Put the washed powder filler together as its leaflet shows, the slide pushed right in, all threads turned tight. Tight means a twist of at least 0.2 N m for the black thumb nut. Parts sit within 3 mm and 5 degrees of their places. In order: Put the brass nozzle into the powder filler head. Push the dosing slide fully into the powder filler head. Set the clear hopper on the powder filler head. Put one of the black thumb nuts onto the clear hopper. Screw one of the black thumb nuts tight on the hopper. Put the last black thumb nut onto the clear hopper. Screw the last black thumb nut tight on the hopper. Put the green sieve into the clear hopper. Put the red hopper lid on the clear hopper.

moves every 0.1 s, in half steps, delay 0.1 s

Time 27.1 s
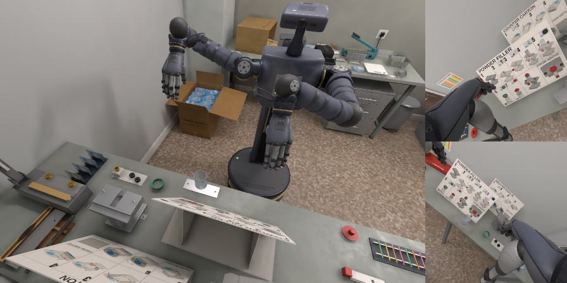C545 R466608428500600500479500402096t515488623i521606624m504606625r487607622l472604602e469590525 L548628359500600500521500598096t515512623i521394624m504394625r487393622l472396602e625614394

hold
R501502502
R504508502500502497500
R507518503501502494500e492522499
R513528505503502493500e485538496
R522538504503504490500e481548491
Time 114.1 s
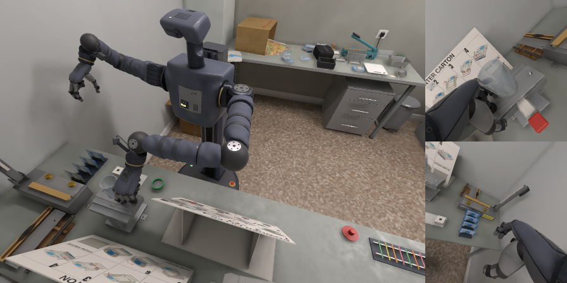C545 R357626446500600500438500422068t515505624i524588625m506588625r490540566l478539560e365625531 L424666340500600500547500588032t515486625i515421626m506456574r490460566l479461559e516616345

L514498482499472498500t500495500i500506500e491494501
L516498481499468498500t500495500i500506500e490488503
L514500485500468500500t500495500i500506500
L505500494500468500500t500495500i500506500
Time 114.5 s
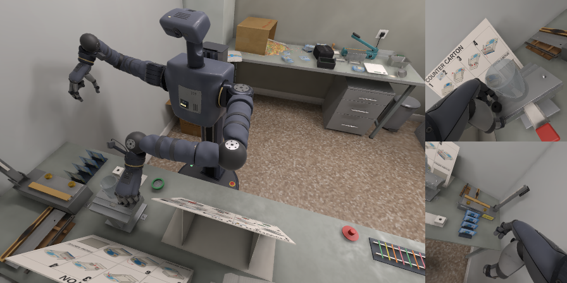C545 R356626446500600500438500422068t515505624i524588625m506588625r490540566l478539560e365625531 L427666336500600500529500596023t515480625i515428626m506456574r490460566l479461559e514615345

L500498497500476500500t500495500i500506500
Lt500495500i500506500
L501500502500498500500t500495500i500506500
Lt500494500i500502500
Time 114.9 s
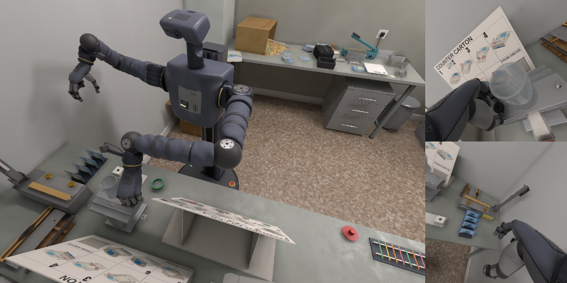C545 R356626446500600500438500422068t515505624i524588625m506588625r490540566l478539560e365625530 L427666335500600500513500599014t515474625i515435626m506456574r490460566l479461559e511615346

Lt500498500i500505499
L500500500t501490497i502514496m500500499r500500499l500500499
Lt502481494i504523492m500500497r500500497l500500498
Lt503475491i505528489l501500497
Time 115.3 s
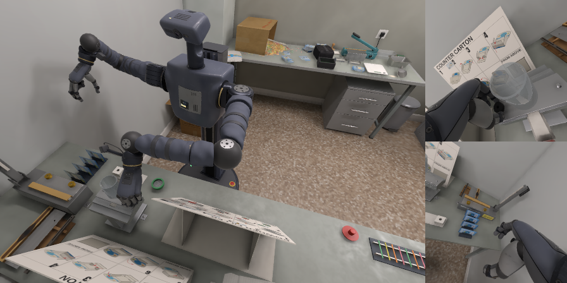C545 R356626446500600500438500422068t515505624i524588625m506588625r490540566l478539560e365625530 L427666335500600500512500599010t515471625i515436626m506456573r490460565l479461559e511615346

Lt502482494i503520493m500500497r500500497
Lt502489497i502513496m500500497r500500497l501499497
L501498502500524500500t502487496i503516495m500500497r500500497
L501500502500566500500t502489497i502513496m500500497r500500497l500500498
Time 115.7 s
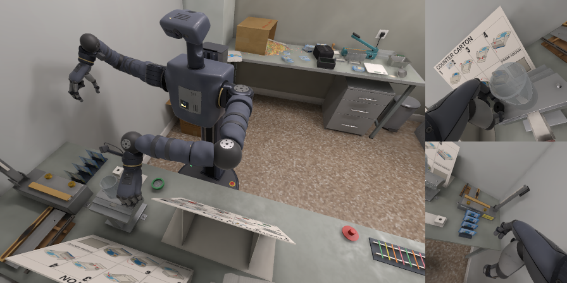C545 R356626446500600500438500422068t515505624i524588625m506588625r490540566l478539560e365625530 L427666335500600500515500599010t515471624i516437626m506456569r490460561l479461555e511615346

L501500502500594500500t501489497m500500497r500499497l500500498e581504489
L501500502501604502500t499488496i502515495m500500497l500500498
L500498503501582502500t496486496i502517494m500500497r500499498l500499498
L498498501500538500500t495485495i503520493m500500497
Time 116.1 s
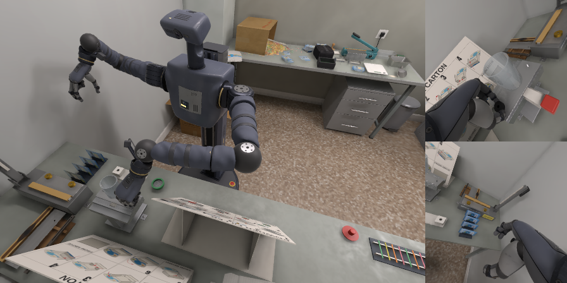C545 R357626446500600500438500421068t515505624i524588625m506588625r490540566l478539560e365625530 L428666335500600500574500568009t520470624i515437626m507456566r490459558l479460553e525617344

L497498502500510500500t494482494i504523491m500499498r499499499l500499499
L498498504t494480493i504525490l500499499
L500498503t495477492i505527489m500499499r500499499
Lt497488497i503514496
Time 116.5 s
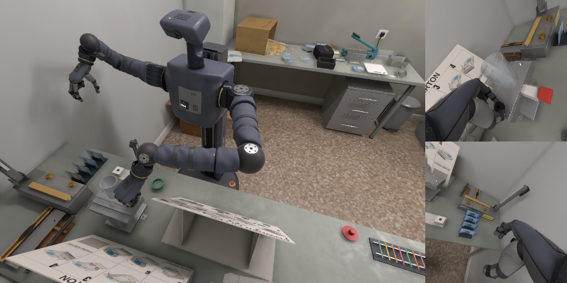C545 R356626446500600500438500422068t515505624i524588625m506588625r490540566l478539560e365625530 L428666335501600500580500560009t520470624i515437626m507455563r490458557l478459551e528618344

L500494503t500501500i500499500m500501500r500501500l500501501
Lt500502500i500498500m500501501r500501501
Lt500503500i500498500
L501498502500476500500t500503500i500497500
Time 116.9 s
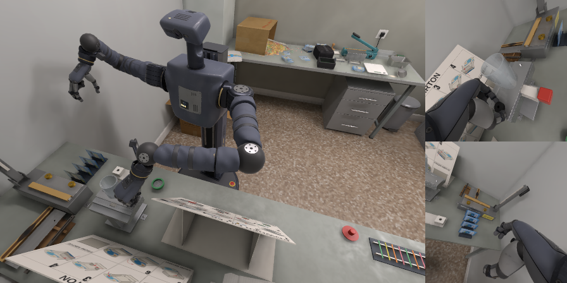C545 R356626446500600500438500422068t515505624i524588625m506588625r490540566l478539560e365625530 L428666335500600500580500560012t520472624i515434626m507456563r490459557l478460552e528617344

L500500500500434500500t499505500i500494499m500500502r500500502l501500502e460484502
L500500500500406500500t497503500i500496499r500500504l501502503
L500500500499396498500t496502500m500501507l501501505
L500500500499418498500m500501507r500499504
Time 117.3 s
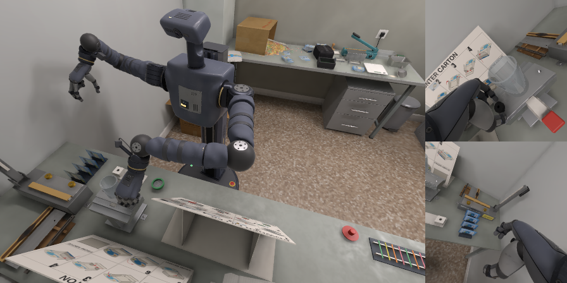C545 R357626446500600500438500422068t515505624i524588625m506588625r490540566l478539560e365625531 L428665335500600501539499592018t518476624i515430625m507456565r490459560l479461554e520615344

L500500500499460498500t498500500m500500506r500499503l500500503
Lr500500502
Lt499500500m500500502r500500502l500500502
L502500499500500500500
